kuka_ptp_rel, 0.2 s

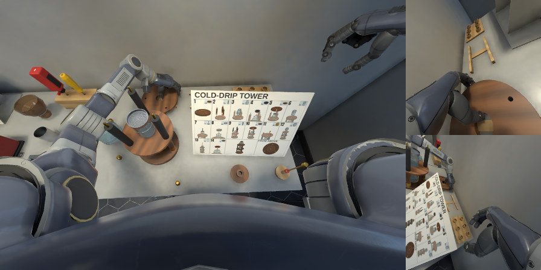R joints 96 101 -68 96 127 -77 -33, 402 -370 391, 4 4 -100, 77 64 6, 42, tips 15 18 125, 24 75 125, 6 75 125, -10 40 66, -22 39 59. L joints 24 60 -66 37 89 -65 -74, 617 145 29, 0 0 -100, -30 95 0, 67, tips 15 -7 125, 24 -89 125, 6 -89 125, -10 -42 56, -22 -41 51. Torso joints 601. Base. Head -3 66. Camera 93 -4 659, 41 -2 -91, -5 -100 0

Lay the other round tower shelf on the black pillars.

R: PTP_REL {A1 0.05, A2 0.01, A3 0.06, A4 0.00, A5 0.04, A6 -0.05, A7 -0.01}
R: GRIP(42.1)
L: PTP_REL {A1 1.19, A2 0.80, A3 0.72, A4 3.07, A5 -1.38, A6 -1.81, A7 2.64}
L: GRIP(51.7)
